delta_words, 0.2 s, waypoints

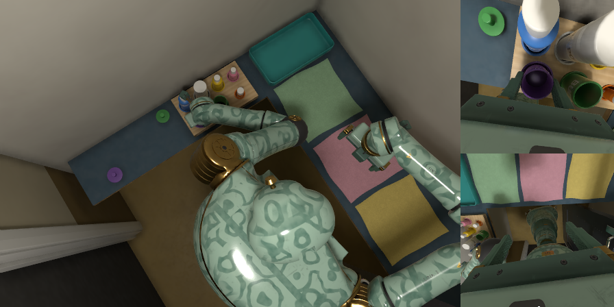R 358 1060 173, 0 100 0, 68 0 -73, 110. L -102 1407 362, -12 98 17, 84 1 54, 56. Base. Camera 1472, 1 99 16, 100 -1 0

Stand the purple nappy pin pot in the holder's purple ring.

R right 0 L down 4 close 10
